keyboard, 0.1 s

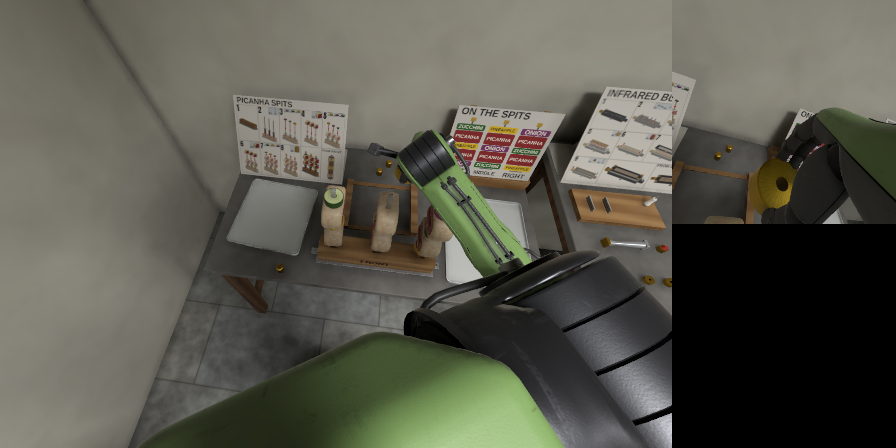R 166 521 447, -4 98 18, 47 -14 87, 49, tips 15 15 124, 24 79 125, 6 79 125, -10 42 56. Base. Camera 954, 0 87 50, 100 0 0

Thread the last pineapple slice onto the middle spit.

> x15 B -10 0 -1.3
